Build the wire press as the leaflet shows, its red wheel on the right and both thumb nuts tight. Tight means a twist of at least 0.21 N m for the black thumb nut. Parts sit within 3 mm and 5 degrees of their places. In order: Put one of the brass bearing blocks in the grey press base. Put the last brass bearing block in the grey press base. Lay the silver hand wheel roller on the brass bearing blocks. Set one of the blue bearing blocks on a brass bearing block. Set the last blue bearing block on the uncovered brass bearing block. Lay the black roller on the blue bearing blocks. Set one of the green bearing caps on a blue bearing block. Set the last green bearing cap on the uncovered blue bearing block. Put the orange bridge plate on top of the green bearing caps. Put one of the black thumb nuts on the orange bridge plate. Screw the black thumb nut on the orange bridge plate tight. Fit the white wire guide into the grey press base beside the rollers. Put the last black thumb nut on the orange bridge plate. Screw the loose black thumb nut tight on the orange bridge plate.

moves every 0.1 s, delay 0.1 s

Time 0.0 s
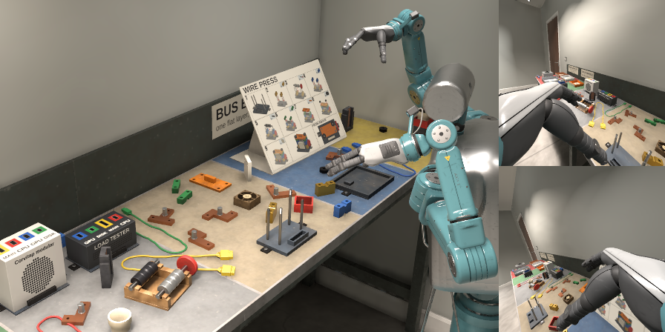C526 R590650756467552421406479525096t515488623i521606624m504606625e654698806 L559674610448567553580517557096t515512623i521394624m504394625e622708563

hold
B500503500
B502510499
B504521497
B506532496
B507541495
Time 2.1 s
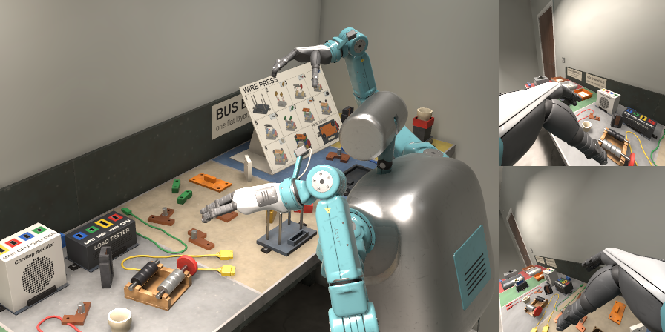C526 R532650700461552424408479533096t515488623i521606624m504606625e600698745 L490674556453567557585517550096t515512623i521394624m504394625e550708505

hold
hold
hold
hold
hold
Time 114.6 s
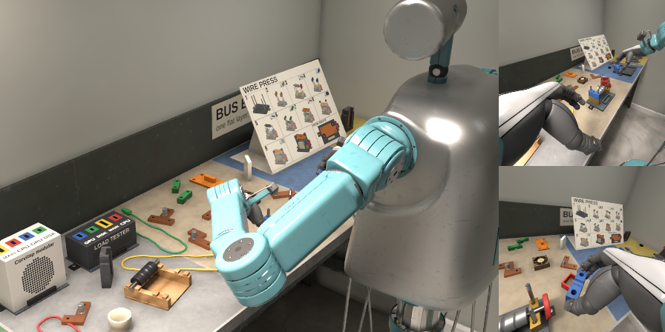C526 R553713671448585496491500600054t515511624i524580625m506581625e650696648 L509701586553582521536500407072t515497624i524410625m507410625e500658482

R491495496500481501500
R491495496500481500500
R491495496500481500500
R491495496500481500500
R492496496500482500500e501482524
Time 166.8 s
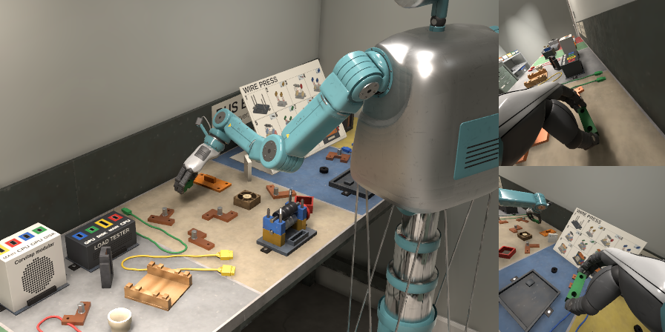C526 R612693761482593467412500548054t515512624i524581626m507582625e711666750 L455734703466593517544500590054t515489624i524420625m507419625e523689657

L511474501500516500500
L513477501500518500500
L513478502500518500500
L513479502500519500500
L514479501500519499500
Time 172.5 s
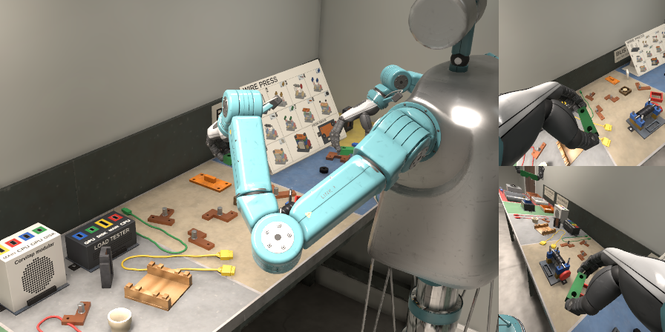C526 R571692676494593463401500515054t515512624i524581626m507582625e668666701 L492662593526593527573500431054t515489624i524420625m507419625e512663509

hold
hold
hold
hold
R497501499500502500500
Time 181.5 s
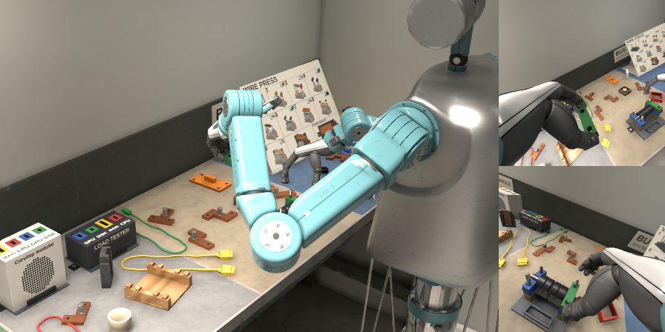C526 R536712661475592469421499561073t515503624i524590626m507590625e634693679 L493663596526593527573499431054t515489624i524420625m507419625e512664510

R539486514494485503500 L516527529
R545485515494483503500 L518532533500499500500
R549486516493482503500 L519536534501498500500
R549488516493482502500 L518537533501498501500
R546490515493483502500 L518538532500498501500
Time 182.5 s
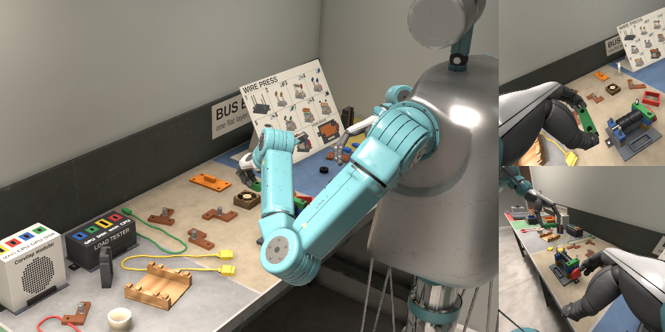C526 R576701672490582444401500516073t515503624i524590626m507590625e676663699 L510698627524593529577500436054t515489624i524420625m507419625e521686531

R500500500 L510525518501498500500
L506518512
L503509506
hold
L500500500
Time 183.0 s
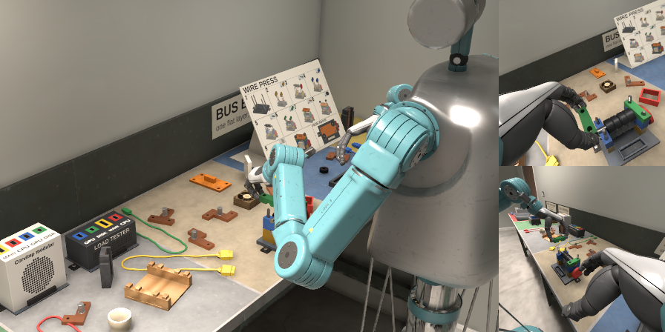C526 R576701672491582443401500515073t515503624i524590626m507590625e677663699 L514710635523593530579501438054t515489624i524420625m507419625e528692537

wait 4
L500499501
hold
hold
hold
L501500502
L503501504499499500500
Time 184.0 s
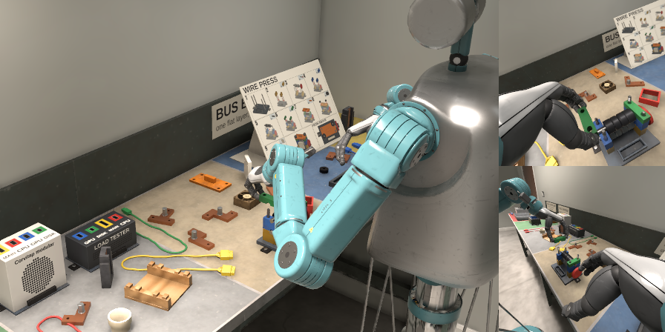C526 R576701672491582443401500515073t515503624i524590626m507590625e677663699 L514710636523593530579501438054t515489624i524420625m507419625e528692537

L505501506
L506502508
L506504508
L505506507
L503507504
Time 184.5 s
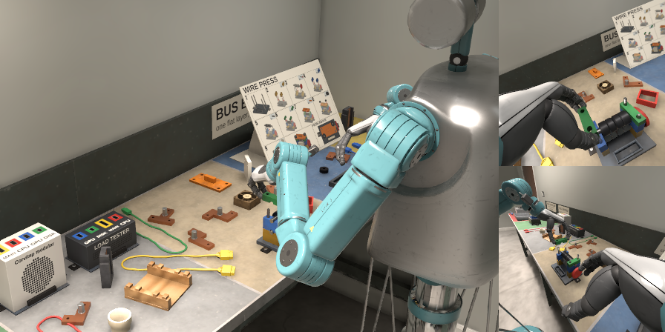C526 R576701672491582443401500515073t515503624i524590626m507590625e677663699 L517711639522593530579500439054t515489624i524420625m507419625e529693541

L501508502
L500508500
L500507500
L500505500
L500503500
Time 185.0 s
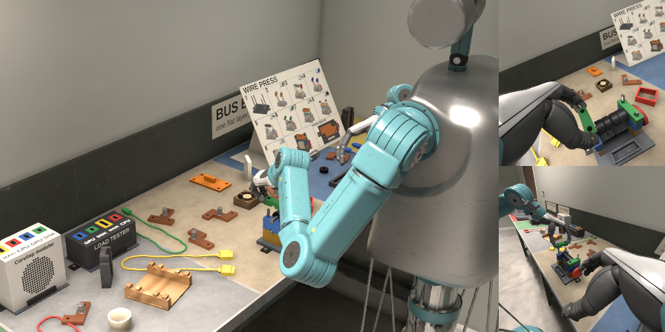C526 R576701672491582443401500515073t515503624i524590626m507590625e677663699 L517715640522593530579501439054t515489624i524420625m507419625e531694541

L500502500
hold
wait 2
L500500500
L500501500
L500503500
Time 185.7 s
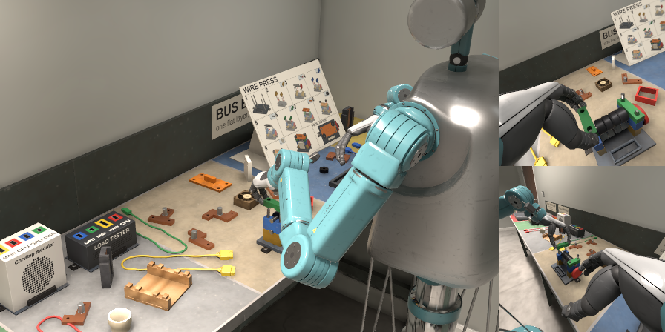C526 R576701672491582443401500515073t515503624i524590626m507590625e677663699 L517716640522593530579501439054t515489624i524420625m507419625e531694541

L500505500500500501500
L500506500t503473495m500515496
L500506500
L500505500
L500504500
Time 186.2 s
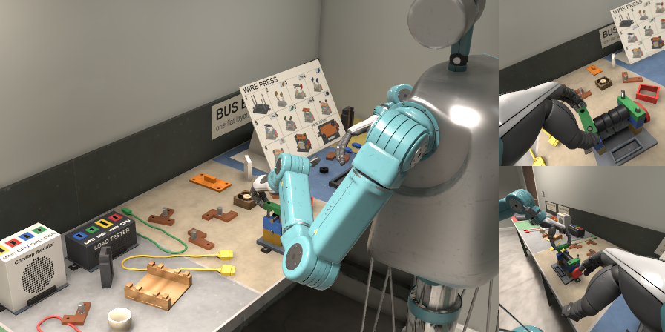C526 R576701672491582443401500515073t515503624i524590626m507590625e677663699 L517718640521593530579501439054t516489624i524420625m507420625e532695540

hold
hold
hold
L500502500
L500505500
L500509500
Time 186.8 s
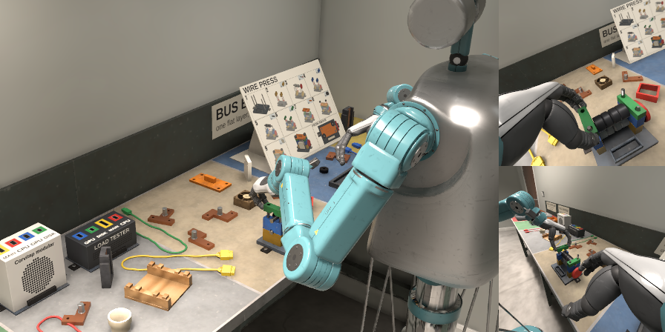C526 R576701672491582443401500515073t515503624i524590626m507590625e677663699 L517720640521593530579501439054t516489624i524420625m507420625e532695540

L500510500
L500509500
L500507500
hold
hold
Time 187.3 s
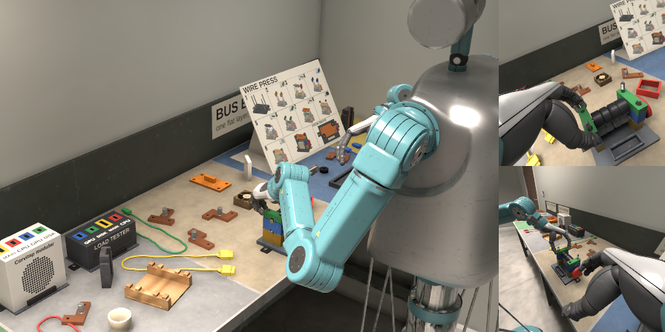C526 R576701672491582443401500515073t515503624i524590626m507590625e677663699 L517724640522593530579501439054t516489624i524420625m507420625e534695539

hold
Lt501486499i499507500m499507499
Lt499500500i500501500m500501500
Lt500501500i500499500m500499500
Lt500501500i500498500m500498500
Lt500501500i500498500m500498500
Lt500502500i500497500m500497500
Lt500507500i500492500m500492500
Lt500505500m500493500
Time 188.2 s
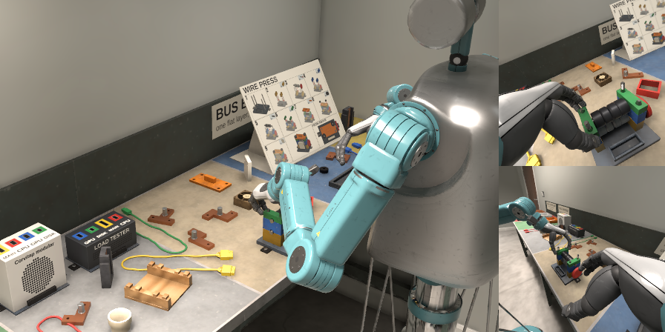C526 R576701672491582443401500515073t515503624i524590626m507590625e677663699 L517724640521593530579501439060t515492624i524417625m507417625e534695539

hold
hold
L500499500
L500497500m499500500
L500491500
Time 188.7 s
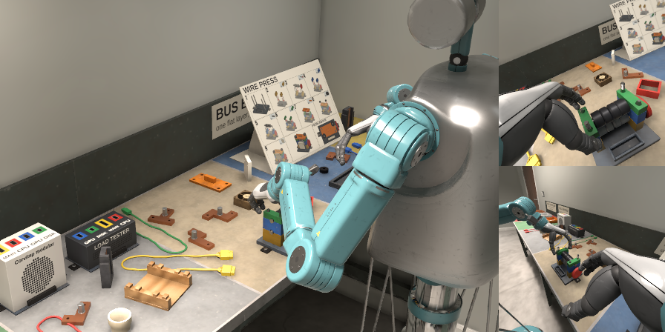C526 R576701672491582443401500515073t515503624i524590626m507590625e677663699 L517724640521593530579501439072t515497624i524410625m507410625e534695539

L500484500
L500475500
L500467500
L500463500t500499500
L500464500
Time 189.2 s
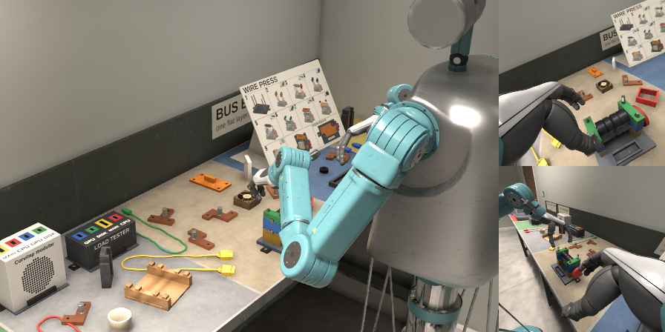C526 R576701672491582443401500515073t515503624i524590626m507590625e677663699 L517712640521593530579501439072t515497624i524410625m506410625e531694541

L500470500
L500478500
L500487500
L501494500
hold
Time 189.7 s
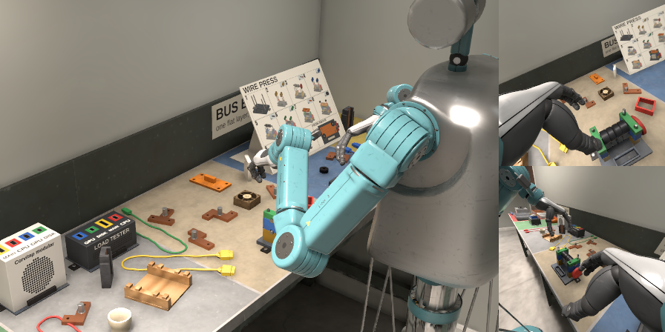C526 R576701672491582443401500515073t515503624i524590626m507590625e677663699 L517700640521593530579501439072t515497624i524410625m506410625e527692546

hold
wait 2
R498499498500499501500
R496498496501497501500e495514494
R494496495501496502500e491526488
R493496496502497502500e488535481
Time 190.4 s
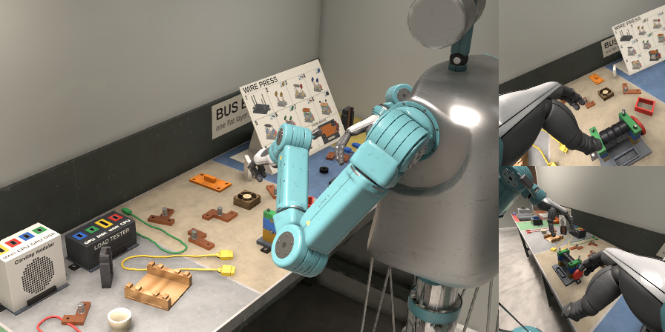C526 R575700671492582444401499513073t515503624i524590626m507590625e676665698 L518700640521593530579501439072t515497624i524410625m506410625e527691546

R494497497e486539475
R497498500e485540470
R501500502500501500500e486538467
R505502504499502499500e487533466
R507504504499503498500e489526469
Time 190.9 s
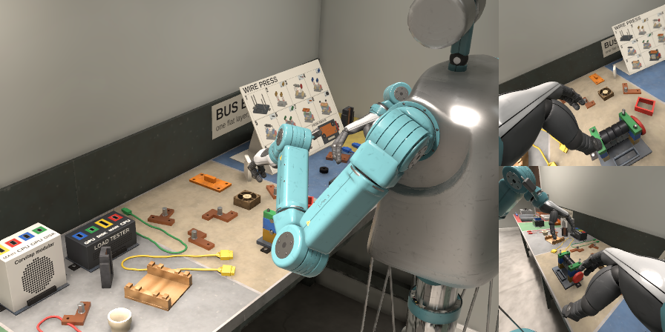C526 R574699671491583444401497512073t515503624i524590626m507590625e669684685 L518700640522593530579501439072t515497624i524410625m506410625e527691546

R507505504499503498500e491519476
R505504502499502498500e494511485
Re497504494
hold
R500500500
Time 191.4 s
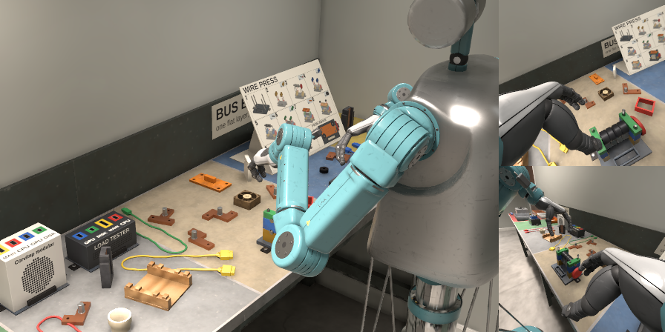C526 R576701672491582443401500515073t515503624i524590626m507590625e666693674 L518700640521593530579501439072t515497624i524410625m506410625e527691546

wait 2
B502498499
B506493495
B512485488
B519476482
B526467477
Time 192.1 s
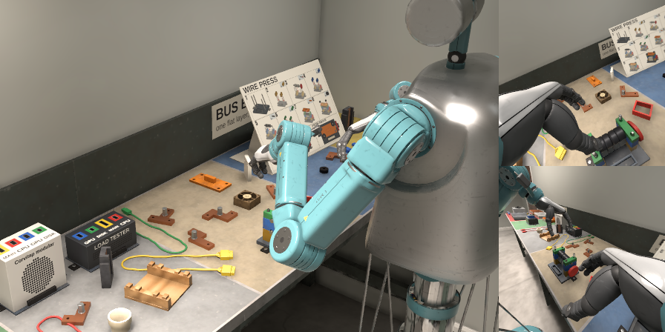C526 R578701678490582444402500518073t515503624i524590626m507590625e667693677 L519700647522593529578501437072t515497624i524410625m506410625e526691552

B531460472
B534455467
B537452464
B539449463
B540448462
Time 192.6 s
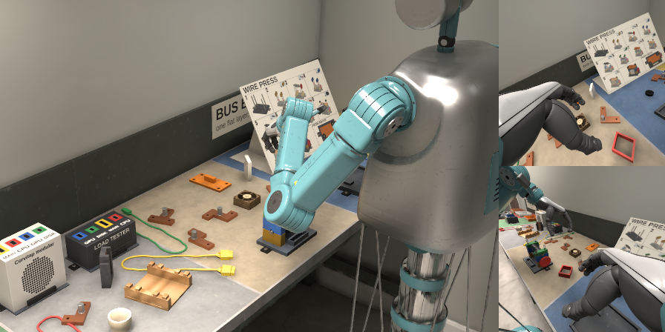C526 R591701712483582445404500529073t515503624i524590626m507590625e678693699 L528700688525593526570501428072t515497624i524410625m506410625e524691589

B539448462
B538450464
B535454467
B532459470
B527465474
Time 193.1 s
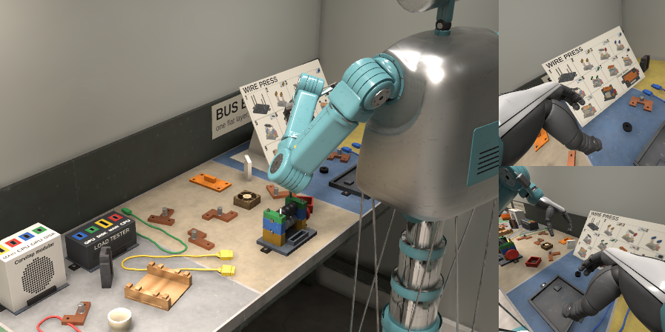C526 R611701749476582448409500542073t515503624i524590626m507590625e695693723 L545700734529593522559501419072t515497624i524410625m506410625e527691637

B522472479
B516480485
B509489492
hold
hold
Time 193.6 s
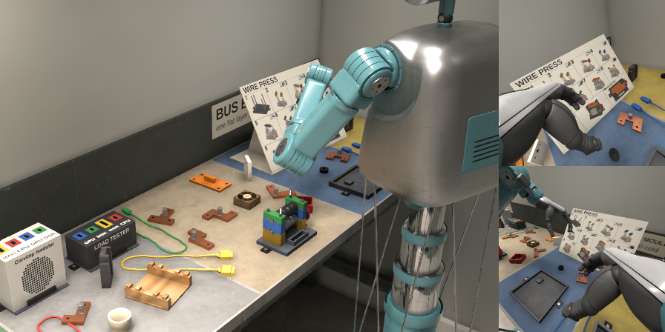C526 R621701764473582449412500547073t515503624i524590626m507590625e705693735 L554700752530593521554501416072t515497624i524410625m506410625e532691660

hold
hold
hold
hold
hold
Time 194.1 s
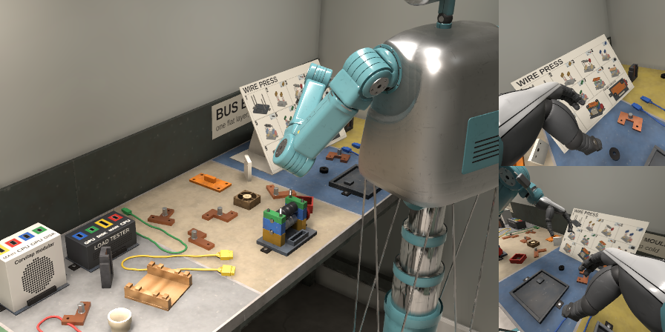C526 R620701763473582449412500547073t515503624i524590626m507590625e705693735 L554700752530593521554501416072t515497624i524410625m506410625e531691660

L497500499500498500500t500495500i500505500m500505500
L494501498500496500500t500490500i500510500m500510500
L488502496500492500500t500488500i500512500m500512500
L483503493499488501500t500489500i500512500m500512500
L478504491499484501500t500490500i500512500m500512500
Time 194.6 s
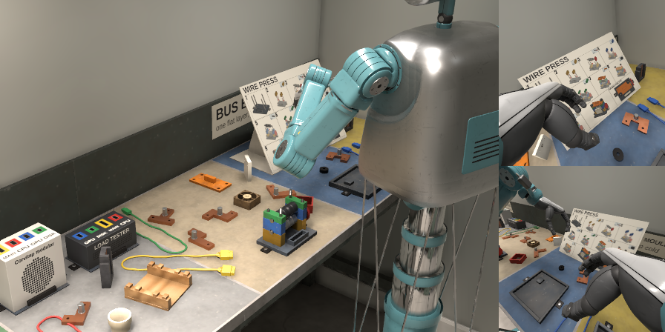C526 R620701763473582449412500547073t515503624i524590626m507590625e705693735 L550700751528593523561501421051t515487624i524420625m506421625e532692659

L474505491499482501500t500491500i500505500m500504500
L473505490499481500500t500498500i500505500m500504500
L473506490499481500500t500497500
L473506491499481501500i500502500m500501500
L473507491499481501500t500489498i499505499m500505499
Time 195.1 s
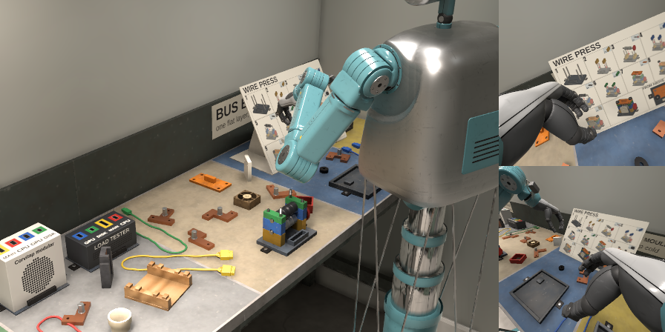C526 R620701763473582449412500547073t515503624i524590626m507590625e705693735 L537703746519594529583500444033t515478625i524430625m506430625e533693655

L473507491499481501500t500498500i500501500m500501500
L474508491499481501500i500499500
L474509491499481500500e501501499
L474509491499482500500
L473509491499481501500
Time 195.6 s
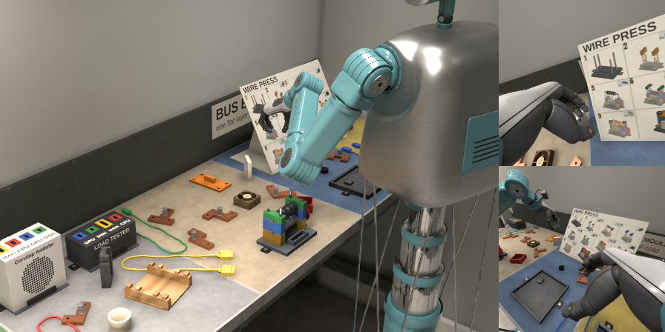C526 R620701763473582449412500547073t515503624i524590626m507590625e705693735 L522707741508594533597500476029t515475624i524431625m506431625e535695654

L474509491499481500500
L474510491499481500500
L474510492499481500500
L474510492499481500500
L475510492499481500500
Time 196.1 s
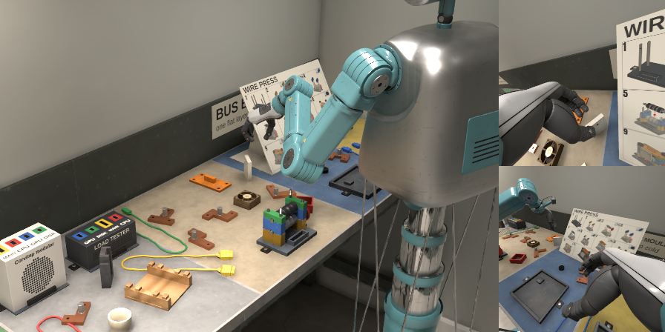C526 R620701763473582449412500547073t515503624i524590626m507590625e705693735 L508712737497595532600500510029t515475624i524431625m506431625e537695656

L475511492499481500500e499498509
L475511492499481500500
L474511492499481500500
L475512492499482500500
L475512492499482500500
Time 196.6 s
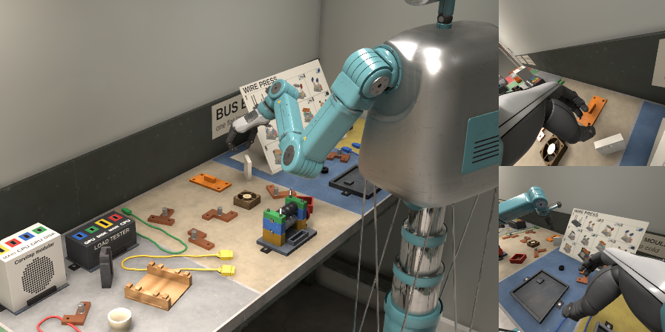C526 R620701763473582449412500547073t515503624i524590626m507590625e705693735 L494718733487595527591500542029t515475624i524431625m506431625e537694661

L475513492499481500500
L475513492499481500500
L475513492499481499500
L476512493499482499500
L480511494500485500500
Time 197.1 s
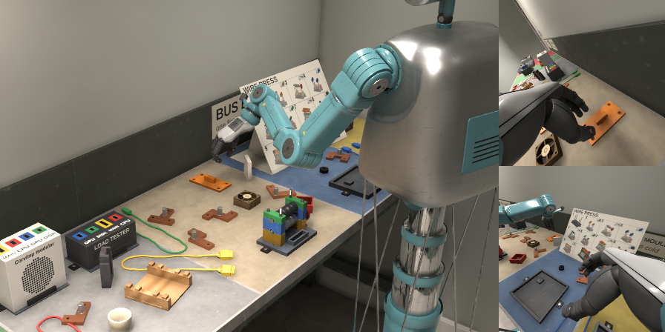C526 R620701763473582449412500547073t515503624i524590626m507590625e705693735 L481724728481596520571500570029t515475624i524431625m506431625e536692669

L485509496500489500500
L490506497500492500500
L495503498
hold
hold
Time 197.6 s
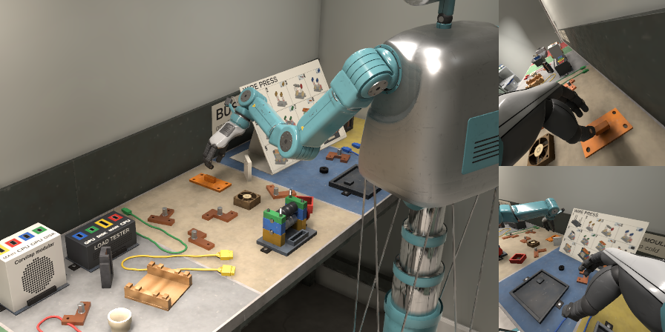C526 R620701763473582449412500547073t515503624i524590626m507590625e705693735 L475728726478596517560500580029t515475624i524431625m506431625e535689674

hold
L499504501
L498509502500499500500
L497517504
L495523505
L495526505
